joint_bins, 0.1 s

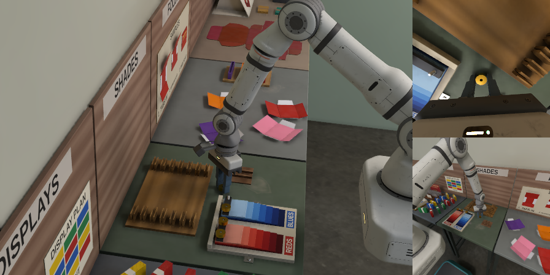R joints 15 52 107 0 21 125, 548 -128 16, 0 0 -100, 65 -76 0, 25. Torso joints 603. Base. Camera 413 1366 1067, 11 -85 -51, -99 -16 5

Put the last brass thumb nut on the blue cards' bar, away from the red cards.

128 126 129 128 129 127 1 128 128 128 128
